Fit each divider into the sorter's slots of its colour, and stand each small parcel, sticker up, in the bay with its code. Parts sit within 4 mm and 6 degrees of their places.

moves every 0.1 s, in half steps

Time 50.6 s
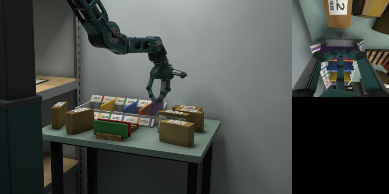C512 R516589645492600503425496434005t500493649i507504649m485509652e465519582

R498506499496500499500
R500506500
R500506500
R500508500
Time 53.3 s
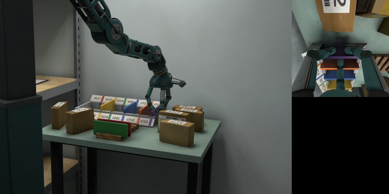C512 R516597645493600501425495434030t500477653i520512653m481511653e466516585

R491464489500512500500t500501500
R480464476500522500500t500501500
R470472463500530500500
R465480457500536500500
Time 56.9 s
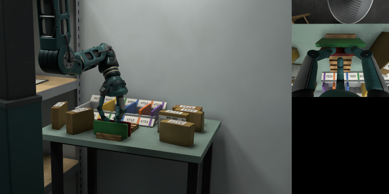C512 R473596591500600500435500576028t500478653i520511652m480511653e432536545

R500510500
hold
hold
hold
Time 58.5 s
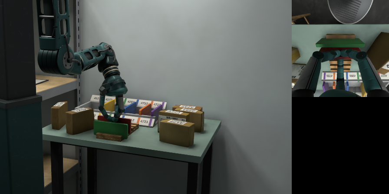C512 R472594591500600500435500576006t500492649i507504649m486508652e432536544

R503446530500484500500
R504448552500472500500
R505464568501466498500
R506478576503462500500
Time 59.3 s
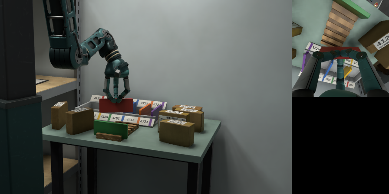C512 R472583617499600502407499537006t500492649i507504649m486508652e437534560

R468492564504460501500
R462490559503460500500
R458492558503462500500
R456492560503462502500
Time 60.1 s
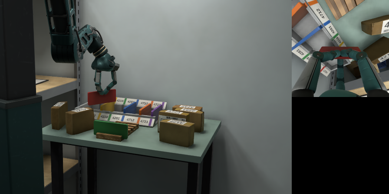C512 R456581643497600503402497481006t500492649i507504649m486508652e434531572

R470498565503462502500
R472502566503460502500
R473504567503460502500
R474510566502462501500
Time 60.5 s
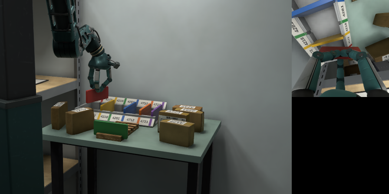C512 R450582657494600503411496454006t500492649i507504649m486508652e434528580

R476518567502462501500
R479524559502466501500
R485526548503472502500
R490522530503482502500
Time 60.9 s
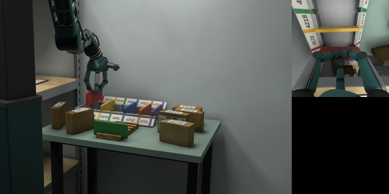C512 R446587668492600502424496436006t500492649i507504649m486508652e434523589

R497516515502490501500
R499510504
R500504503
hold
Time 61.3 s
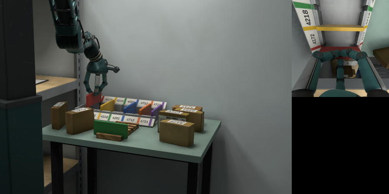C512 R446589669492600502425496434006t500492649i507504649m486508652e434522591

hold
hold
R501504498498500499500
R500508497498500496500
R500508497
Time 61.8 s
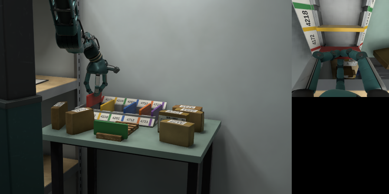C512 R446589669493600502425496434006t500492649i507504649m486508652e433521591

R498508499498500499500
R500508500
R500506500
R501504498
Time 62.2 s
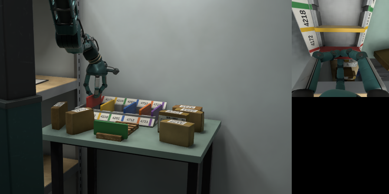C512 R446591669494600501425496434006t500492649i507504649m486508652e433521592

hold
R500500500
hold
R500500500
R500508500
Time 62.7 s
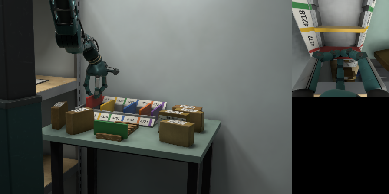C512 R446592669494600501425496434006t500492649i507504649m486508652e433521592

R500520500
R500528500
R500530500
R500526500
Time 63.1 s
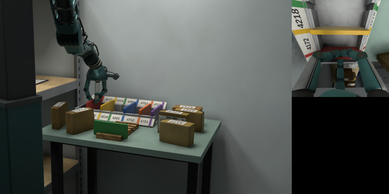C512 R446597669494600501425496434006t500492649i507504649m486508652e433520594

R500520500
R500510500
R500506497
hold
hold
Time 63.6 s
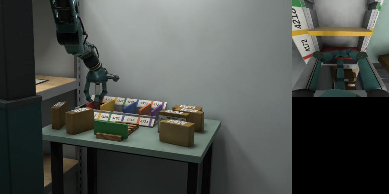C512 R446599669494600501425496434005t500492649i507504649m485508652e434519595

Rt500506497i490494493m519489489
R498504499t500498500i498499498m510494494
Rt500489503i508505503m499500499
R498502499t500486504i512507504m496502501
R498500499t500487504i513508505m495503501
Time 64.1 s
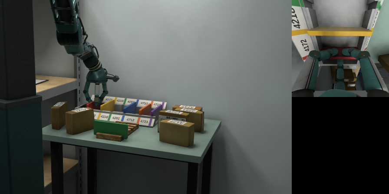C512 R446599669494600501425496434021t500481652i515509651m483510652e433519595

R500494500t500493502
R501480498t500499500i503502500m498501500
R504466495500504500500i500500499
R507454480500512500500
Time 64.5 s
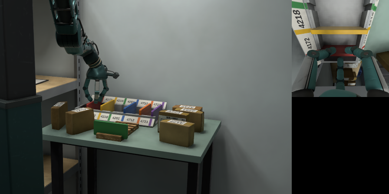C512 R446594668494600501424496435029t500478653i520511652m481511652e433520593

R510448463500522500500
R514456443500530500500i499500500
R519470433500536500500
R521486427500540500500
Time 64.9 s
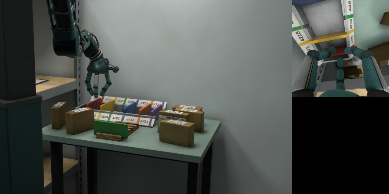C512 R449586657494600503412497453028t500478652i519511652m481511652e433527582

R521492427500540500500
R521498427497538500500
R520500428497538500500
R519500427498540499500
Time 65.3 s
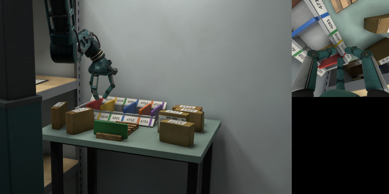C512 R454586642495600505402496480028t500478652i519511652m481511652e434531571

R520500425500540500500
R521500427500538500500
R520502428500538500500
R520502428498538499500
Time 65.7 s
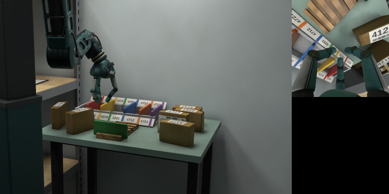C512 R458586626497600507400496508028t500478652i519511652m481511652e433534560

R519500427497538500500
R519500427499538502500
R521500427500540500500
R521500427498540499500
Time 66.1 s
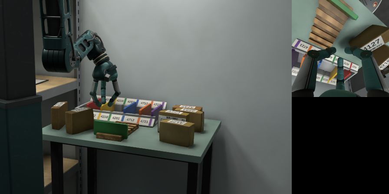C512 R462586613498600507405496532028t500478652i519511652m481511652e433536551

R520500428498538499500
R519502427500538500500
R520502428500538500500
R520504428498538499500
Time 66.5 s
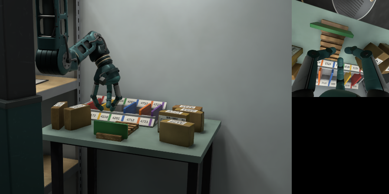C512 R466586598500600508418496556028t500478652i519511652m481511652e431536542

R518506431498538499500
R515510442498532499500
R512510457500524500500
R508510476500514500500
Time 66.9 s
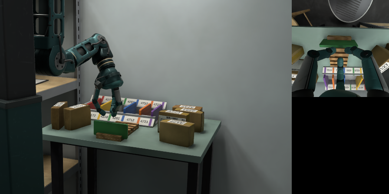C512 R469588585502600507434496575028t500478652i519511652m481511652e428536536

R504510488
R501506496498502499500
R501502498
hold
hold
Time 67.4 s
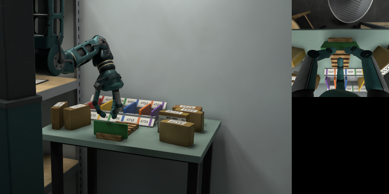C512 R470589584502600507435497576028t500478652i519511652m481511652e427536535

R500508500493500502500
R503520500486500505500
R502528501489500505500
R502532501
